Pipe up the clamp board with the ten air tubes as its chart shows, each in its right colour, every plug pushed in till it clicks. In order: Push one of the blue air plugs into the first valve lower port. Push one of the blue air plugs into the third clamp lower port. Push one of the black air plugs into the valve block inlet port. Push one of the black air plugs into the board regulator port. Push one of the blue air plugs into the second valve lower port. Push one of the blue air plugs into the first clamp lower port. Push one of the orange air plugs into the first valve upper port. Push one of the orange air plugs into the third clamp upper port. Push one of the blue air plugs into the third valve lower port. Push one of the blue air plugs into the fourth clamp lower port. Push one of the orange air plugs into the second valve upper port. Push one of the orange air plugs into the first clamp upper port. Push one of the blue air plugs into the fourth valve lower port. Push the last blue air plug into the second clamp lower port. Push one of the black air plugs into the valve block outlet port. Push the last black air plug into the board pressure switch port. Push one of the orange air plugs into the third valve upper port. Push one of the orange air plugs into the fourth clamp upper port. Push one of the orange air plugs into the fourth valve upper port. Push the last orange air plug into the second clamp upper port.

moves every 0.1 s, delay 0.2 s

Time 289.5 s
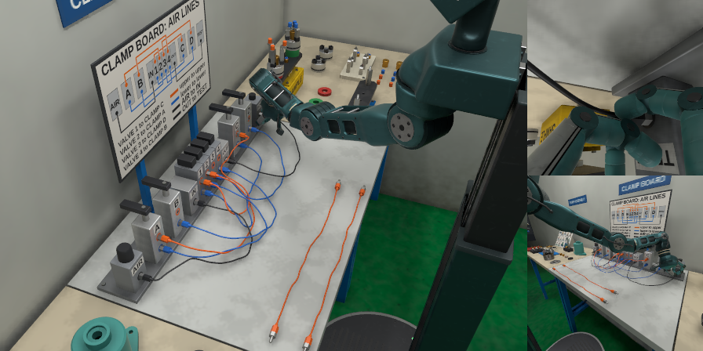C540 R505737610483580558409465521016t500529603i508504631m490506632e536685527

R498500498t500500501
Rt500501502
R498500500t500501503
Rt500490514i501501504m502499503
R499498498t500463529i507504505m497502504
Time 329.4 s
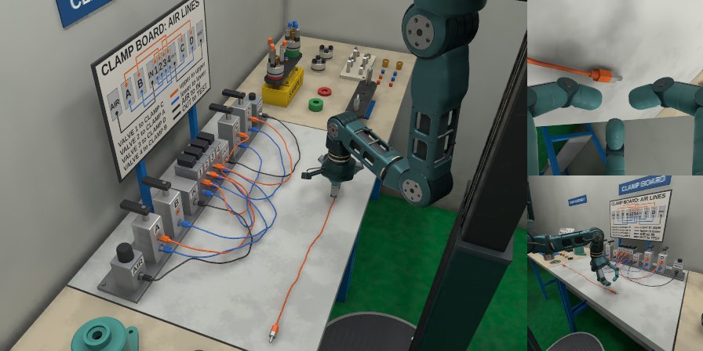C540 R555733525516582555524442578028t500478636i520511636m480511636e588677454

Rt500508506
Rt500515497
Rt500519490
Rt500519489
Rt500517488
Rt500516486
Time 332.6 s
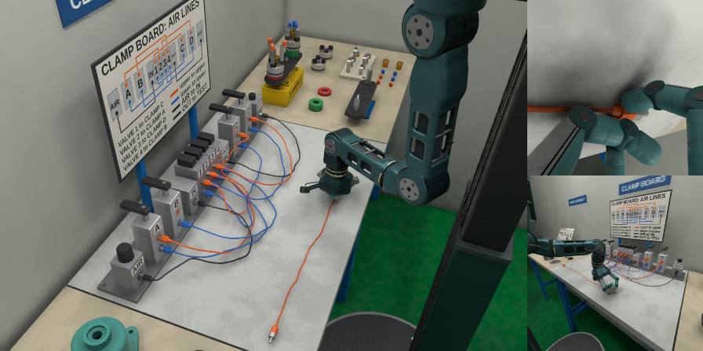C540 R555746526517582555524443579024t500529605i514508636m486508636e587677455

R487484502500489504500
R481485503499484505500
R475487503498482505500
R471488504498481504500
R467488505498481503500
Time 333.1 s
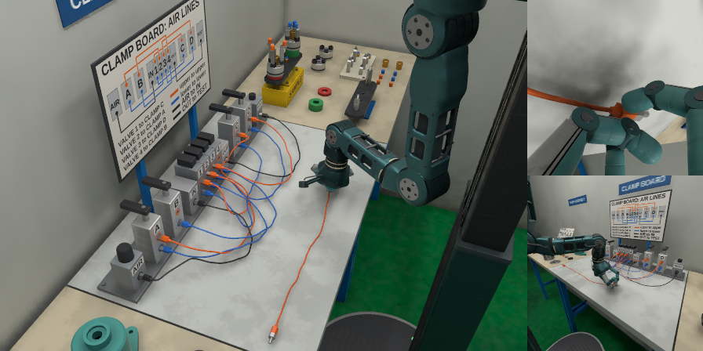C540 R548740527501583555513445583025t500530606i514508636m486508636e587677455

R465488505498481504500
R464489505497481504500
R462490505497481503500
R461490505498481503500
R460490505498481503500
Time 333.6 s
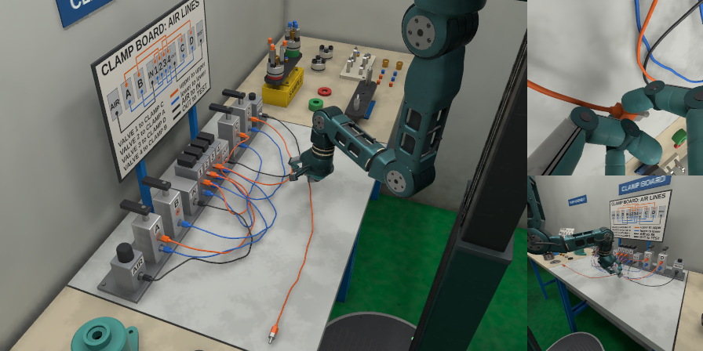C540 R529734529477585548486448585025t500530606i514508636m486508636e582678463

R460491505498481503500
R460491505498481503500
R461492505498481503500
R461492505497481503500
R462493504497481502500
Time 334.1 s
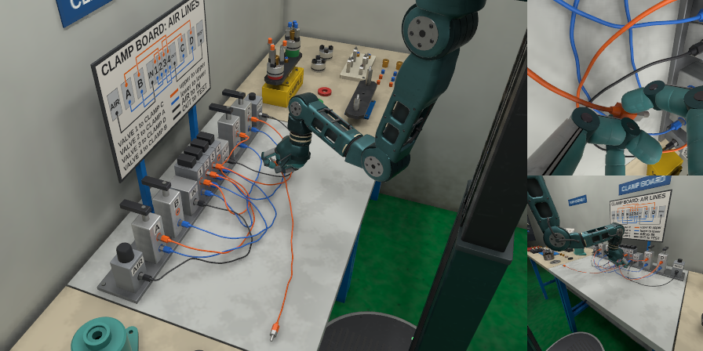C540 R507729531458584534461450577025t500530606i514508636m486508636e570677476

R464494504497481502500
R467495503497481502500
R470495503497481501500
R474496502496481500500
R478498501496482499500
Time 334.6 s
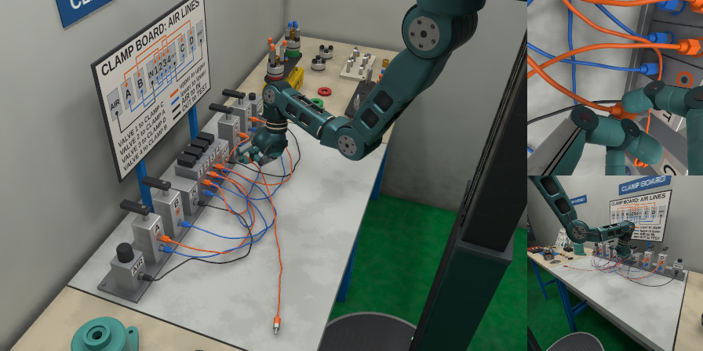C540 R488726532447584512438452562025t500530606i514508636m486508636e556672489

R484500500496485498500
R490501498496489498500
R495501497497494498500
R497502497498498497500
hold
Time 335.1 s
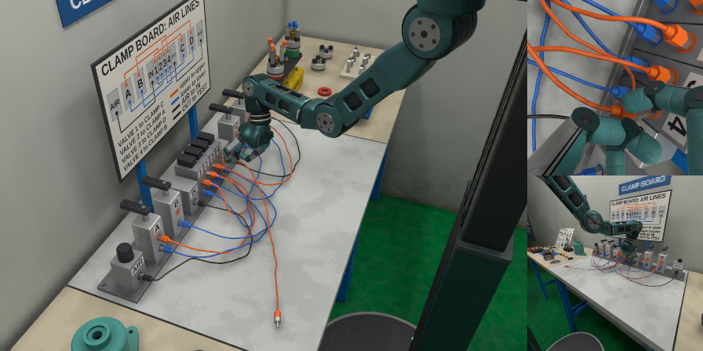C540 R479726532448585491422457546025t500530606i514508636m486508636e543663500

hold
hold
R498500501499499499500
R497500502499498498500
R495499503499498498500
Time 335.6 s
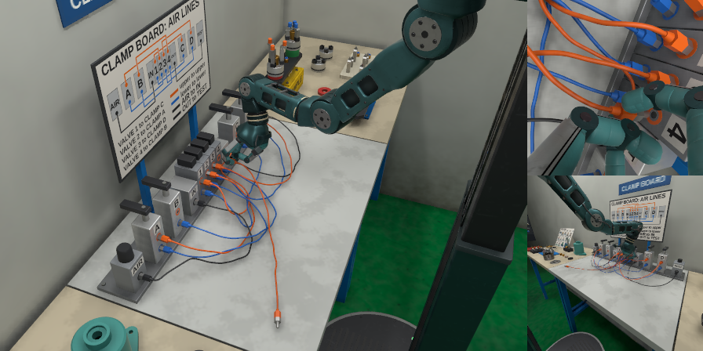C540 R478726531450586490421460546025t500530606i514508636m486508636e541661501

R494500502
R492499503
R492499503
R492499503
R491499504
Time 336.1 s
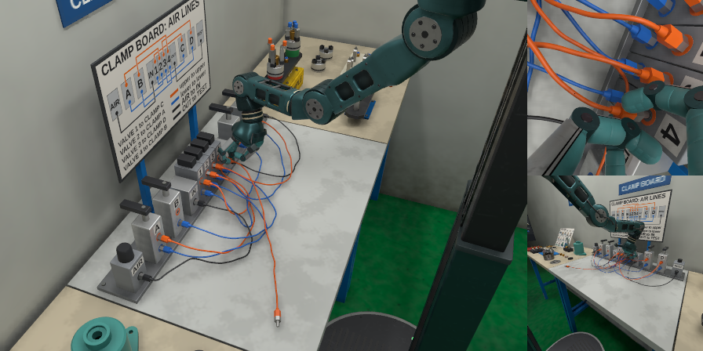C540 R475726533453587487419462545024t500530606i514508636m486508636e537656504

R489499505
R488499505
R487498506t500499499
R487498506t500499500
R488498505
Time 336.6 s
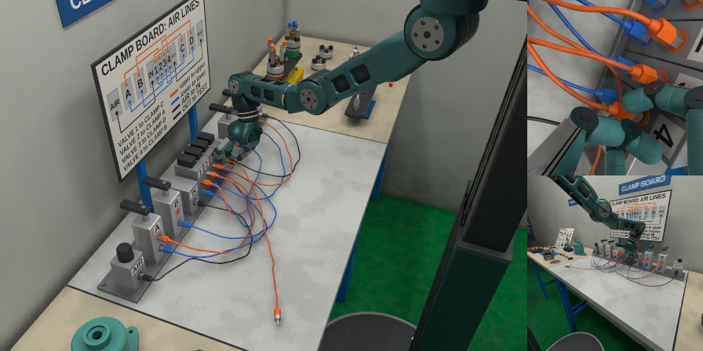C540 R473726533453587487419463545024t500530606i514508636m486508636e533651507

R492498504t500500501
R497498502
R501499500t500500498
R504499499
R506499498
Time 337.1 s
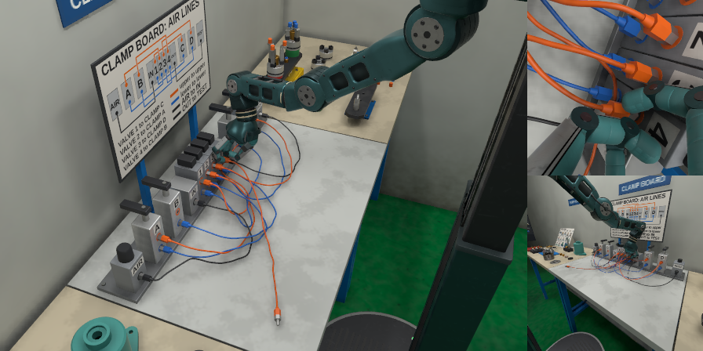C540 R471726534453587487419462545024t500529606i514508636m486508636e531650508

hold
hold
hold
Rt500500501
Rt500499501
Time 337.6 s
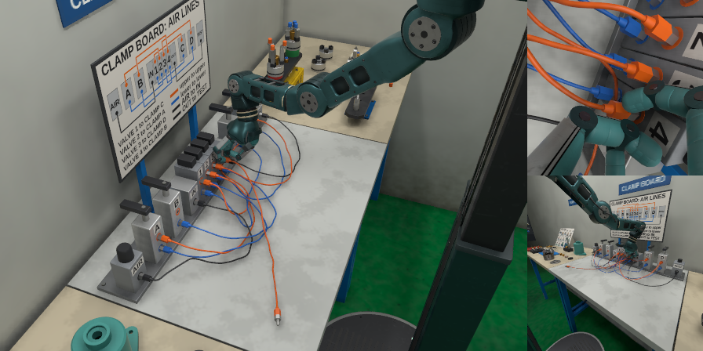C540 R472726534452587488419462544024t500529604i514508636m486508636e534653506

R501501499i494497496m505497496
R499500500
hold
hold
R501500500
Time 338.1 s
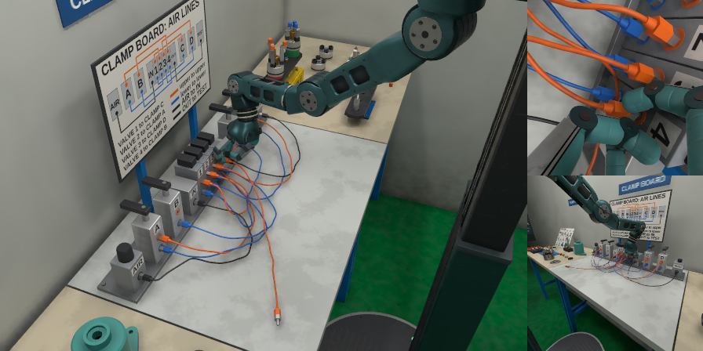C540 R472726534453587487419462545023t500528605i514508636m486508636e533652507

R502500499
R505501498
R509501496
R512502495
R512501495
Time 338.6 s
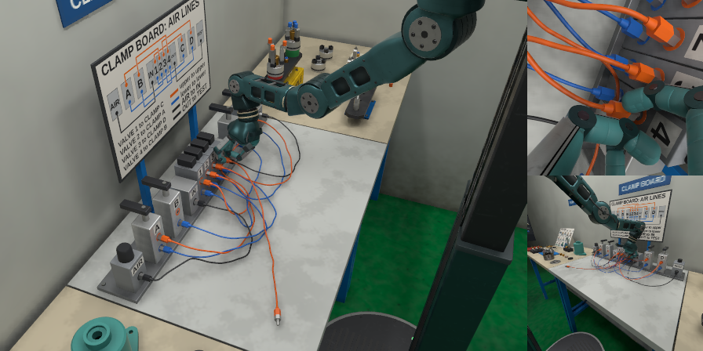C540 R473726533452587488419462544024t500528605i514508636m486508636e534653506

hold
R502501499
hold
hold
hold
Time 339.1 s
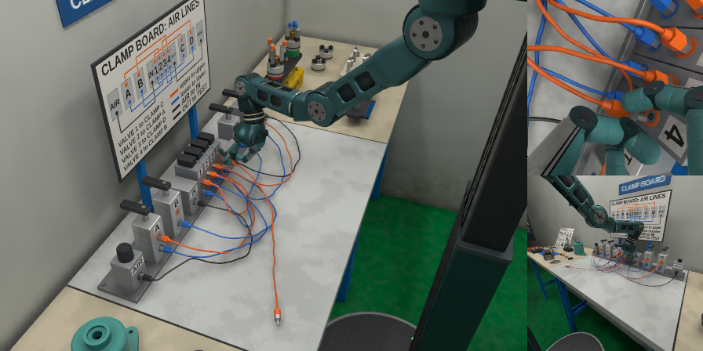C540 R477727532452587488419462545023t500528605i514508636m486508636e538657503

R512502498504501502500t500500498
R526505496507503504500t500501499
R538509490509504504500t500501500
R543511486511505503500
R544513482511505502500t500500501
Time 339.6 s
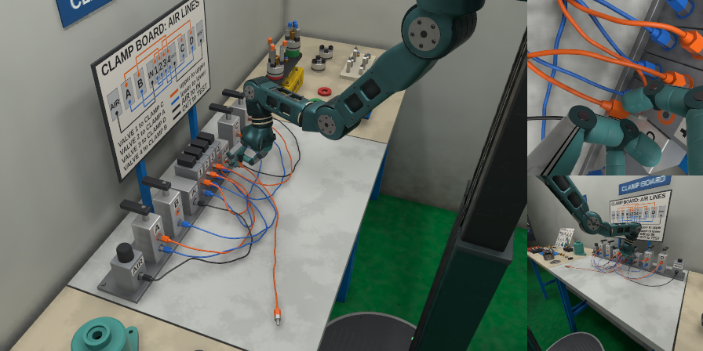C540 R483728531449586495422456544024t500529604i514508636m486508636e544664499

R543515481510505501500t500500502
R541516481510505501500
R540518481510505500500
R534519483510505500500
R526519485509504500500
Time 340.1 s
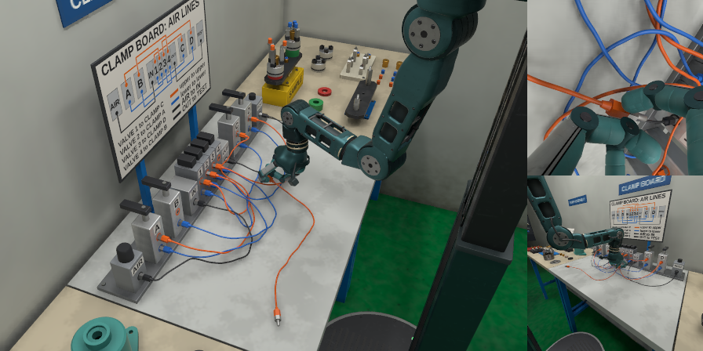C540 R506736522447584516427446541024t500529606i514508636m486508636e568677477

R515517490506503499500
R506514494
R501509498501501499500
hold
hold
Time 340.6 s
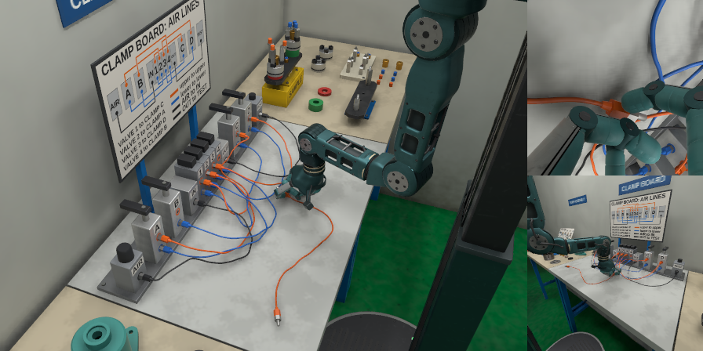C540 R515744517449582527428442539024t500529606i514508636m486508636e581678465

hold
R500499500i497498498m503498498
R499498500i499500500m501500500
R499496500t500499500i501501500m499500500
R498493501t500498501i502501500m498501500
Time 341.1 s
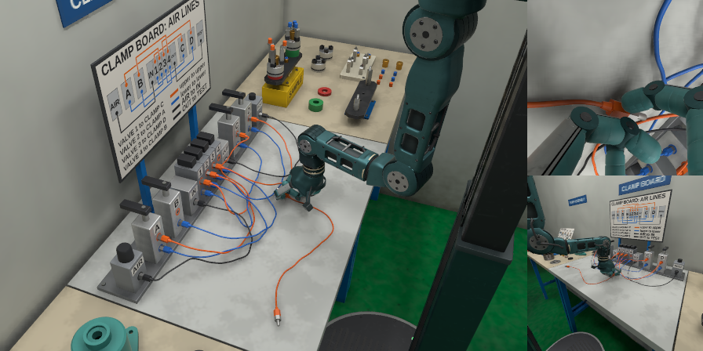C540 R516744517450582528428443539024t500529606i514508636m486508636e581678465

R497488502t500497502i502501500m498501500
R496482502t500495504i503502500m497502500
R497476502t500478517i507504500m493504500
R497474501t500463524i510506500m490506500
R498482501t500462522i507504500m493504500
